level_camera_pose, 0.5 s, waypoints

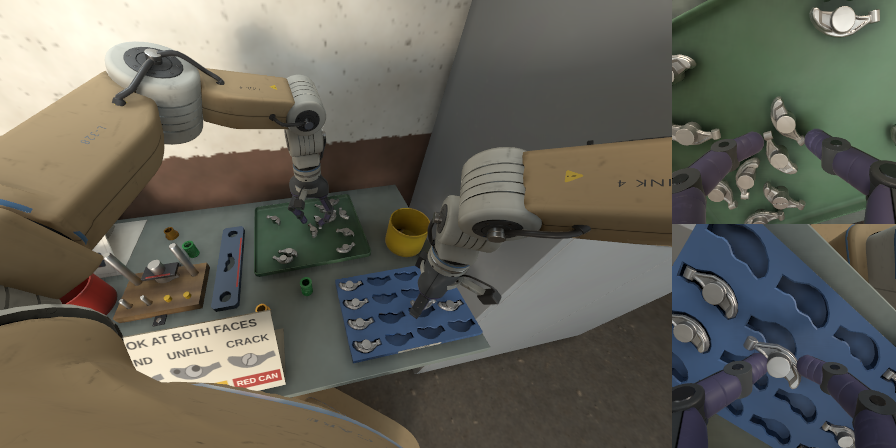R 174 465 214, 1 100 0, -66 1 -75, 20, tips 0 -19 146, 0 17 147. L -63 470 450, 0 100 0, -99 1 15, 30, tips 0 24 146, 0 -23 146. Base. Head 25 47. Camera 1347, 0 73 68, 100 0 0
R543616304501600500434501425020t500500500i500500500 L484618362500600500401501515030t500500500i500500500 B500500500 E500500

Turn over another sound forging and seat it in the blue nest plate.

R545618303500600500435501424005t500505499i500493498 L484621362501600500401501512030 E499500
